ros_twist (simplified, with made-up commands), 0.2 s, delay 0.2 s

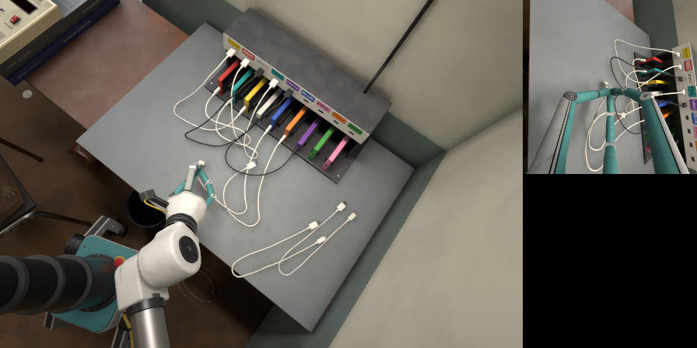R 379 -295 86, 70 22 -68, 58 -72 37, 0, tips 0 -5 201, 4 3 201, -5 4 201. Base. Camera 180 -464 841, 32 3 -95, 33 -94 8

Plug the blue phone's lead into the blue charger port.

twist: {linear: {x: -0.025, y: 0.002, z: -0.094}, angular: {x: -0.03, y: 0.05, z: 0.06}}
gripper: {position: 0.000}
thumb: {thumb_x: 0.000, thumb_y: 0.000, thumb_z: 0.000}
index: {index_x: 0.000, index_y: 0.000, index_z: 0.000}
middle: {middle_x: 0.000, middle_y: 0.000, middle_z: 0.000}
cmd_vel: {linear: {x: 0.000, y: 0.000}, angular: {z: 0.00}}
